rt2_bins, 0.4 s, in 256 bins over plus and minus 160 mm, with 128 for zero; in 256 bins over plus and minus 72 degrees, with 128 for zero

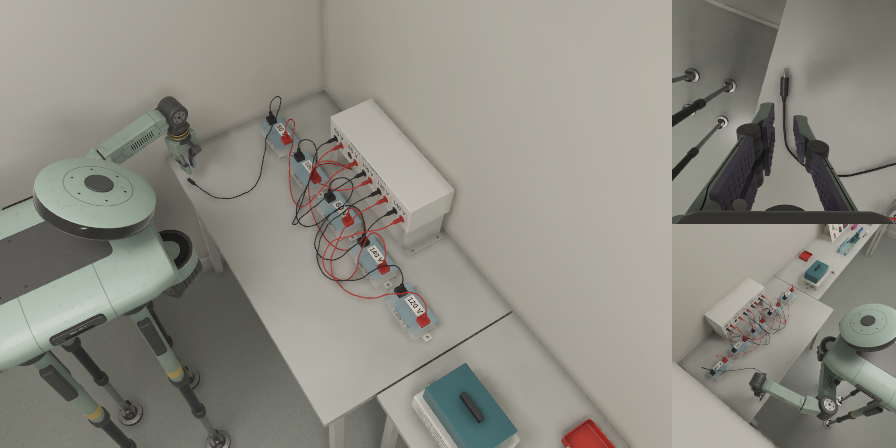R 425 421 107, 0 0 -100, 95 32 0, 19. Base. Camera 164 -962 1669, 29 49 -82, 86 -52 0

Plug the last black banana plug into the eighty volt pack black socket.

0 128 130 104 128 128 126 215 128 128 128
